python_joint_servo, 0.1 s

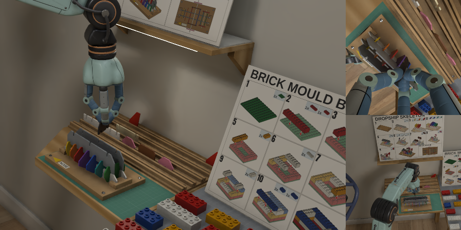R joints -2 7 85 -1 69 43, 520 16 886, 8 0 -100, 76 -65 6, 0, tips 0 -8 146, 5 4 146, -5 4 145. Torso joints 23. Base. Camera 338 -958 1322, 31 87 -39, 95 -29 10
arm.servo_j([-0.038, 0.128, 1.487, -0.014, 1.201, 0.743])
arm.gripper.move(0.000)
arm.move_thumb(0.000, -0.008, 0.146)
arm.move_index(0.005, 0.004, 0.146)
arm.move_middle(-0.005, 0.004, 0.145)
torso.move(0.023)
base.move(0.000, 0.000, 0.000)

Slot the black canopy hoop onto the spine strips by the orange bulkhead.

arm.servo_j([-0.086, 0.088, 1.546, -0.053, 1.213, 0.957])
arm.gripper.move(0.045)
arm.move_thumb(0.000, 0.023, 0.122)
arm.move_index(-0.030, -0.017, 0.107)
arm.move_middle(0.030, -0.017, 0.108)
